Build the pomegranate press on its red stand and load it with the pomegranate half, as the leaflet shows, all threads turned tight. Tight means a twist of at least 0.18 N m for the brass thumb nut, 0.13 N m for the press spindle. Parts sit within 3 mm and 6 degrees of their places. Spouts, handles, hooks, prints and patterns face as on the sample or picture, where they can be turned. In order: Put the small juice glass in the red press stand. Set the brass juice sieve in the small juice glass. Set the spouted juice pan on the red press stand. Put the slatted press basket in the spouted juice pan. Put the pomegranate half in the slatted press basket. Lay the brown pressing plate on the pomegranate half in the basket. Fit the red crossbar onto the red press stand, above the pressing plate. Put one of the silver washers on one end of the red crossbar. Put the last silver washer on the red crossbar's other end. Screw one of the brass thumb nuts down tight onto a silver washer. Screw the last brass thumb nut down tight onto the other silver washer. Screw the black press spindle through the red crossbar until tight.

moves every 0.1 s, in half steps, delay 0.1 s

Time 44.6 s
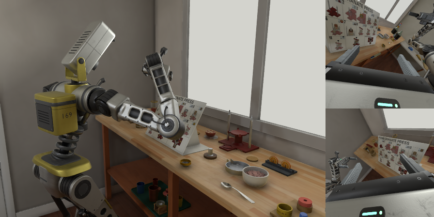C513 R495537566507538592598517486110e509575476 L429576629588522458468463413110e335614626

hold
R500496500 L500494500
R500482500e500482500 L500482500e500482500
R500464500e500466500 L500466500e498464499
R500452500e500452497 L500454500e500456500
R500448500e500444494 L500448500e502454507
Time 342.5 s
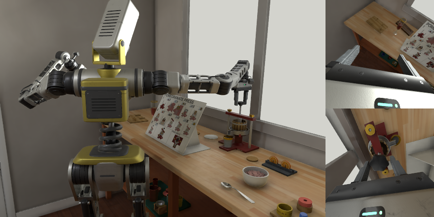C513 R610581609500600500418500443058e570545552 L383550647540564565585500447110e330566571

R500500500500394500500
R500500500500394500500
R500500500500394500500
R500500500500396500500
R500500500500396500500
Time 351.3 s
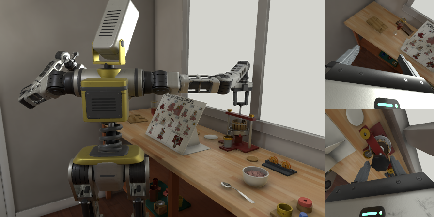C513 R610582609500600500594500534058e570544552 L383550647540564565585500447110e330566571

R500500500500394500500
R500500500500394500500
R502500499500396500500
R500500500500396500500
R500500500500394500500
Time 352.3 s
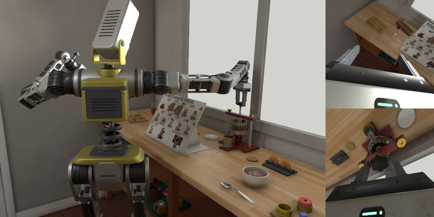C513 R610582609500600500476500597058e570544551 L383550647540564565585500447110e330566571

hold
hold
hold
hold
R498500501500528500500
R498500501500572500500
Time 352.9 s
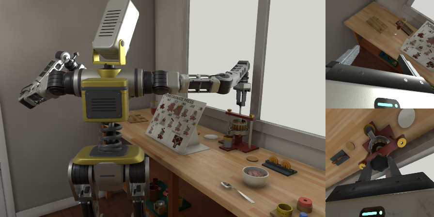C513 R610582609500600500476500597043e570544551 L383550647540564565585500447110e330566571

R498500501500598500500
R498500501500604500500
R498500501500606500500
R498500501500606500500
R498500501500606500500
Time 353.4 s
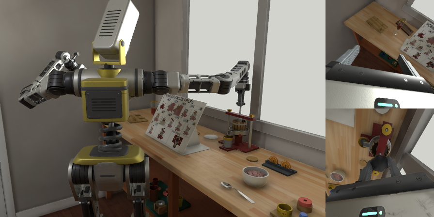C513 R610582609500600500558500582043e570544552 L383550647540564565585500447110e330566571

R498500501500606500500
R498500501500606500500
R498500501500606500500
R497500499500606500500
R497500499500606500500
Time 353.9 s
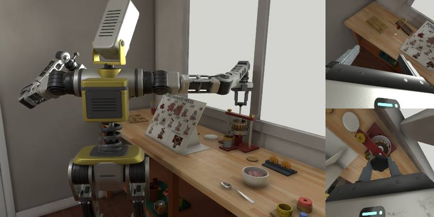C513 R610582609500600500600500495043e570544552 L383550647540564565585501447110e330566571

R497500499500604500500
R497500499500604500500
R496500500500606500500
R496500500500606500500
R496500502500606500500
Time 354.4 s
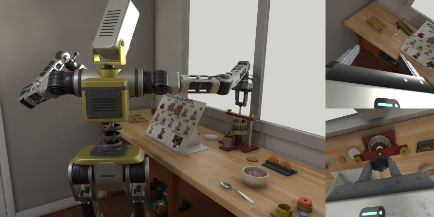C513 R611582609500600500549500413043e570545552 L383550647540564565585501447110e330566571

R496500502500606500500
R496500502500606500500
R496500502500606500500
R496500502500604500500
R496500502500604500500
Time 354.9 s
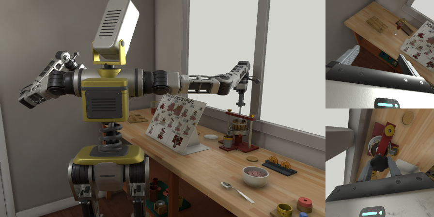C513 R611583609500600500452500412043e570545552 L383550647540564565585501447110e330566571

R496500502500606500500
R496500502500606500500
R496500502500606500500
R497500504500604500500
R497500504500576500500
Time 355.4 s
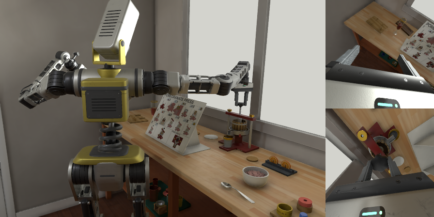C513 R610583609500600500400500493043e570545552 L383550647540564565585501447110e330566571

R497500504500534500500
R497500504500508500500
hold
R500500500500500500500
hold
